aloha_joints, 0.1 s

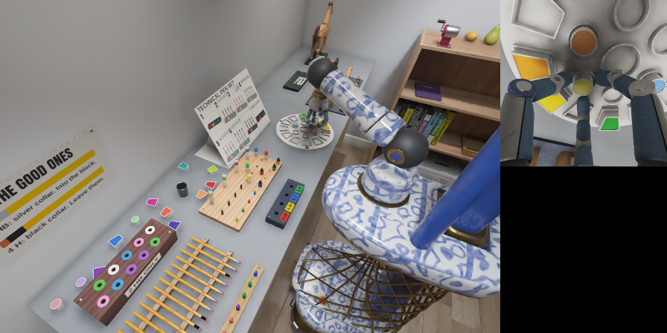R joints 19 71 -55 81 63 61 -82, 408 -426 35, 1 0 -100, 100 -9 1, 33, tips 0 -24 146, 21 12 146, -21 12 147. Torso joints 579. Base. Camera 178 704 822, 33 -63 -70, -88 -47 2
[0.339, 1.244, -0.962, 1.406, 1.100, 1.070, -1.428, 0.23, 0.000, -0.024, 0.146, 0.021, 0.012, 0.146, -0.021, 0.012, 0.147, 0.579, 0.000, 0.000, 0.000]

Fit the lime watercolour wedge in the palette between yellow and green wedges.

[0.294, 1.212, -1.004, 1.435, 1.096, 1.104, -1.409, 0.23, 0.000, -0.024, 0.146, 0.021, 0.012, 0.146, -0.022, 0.012, 0.147, 0.579, 0.000, 0.000, 0.000]
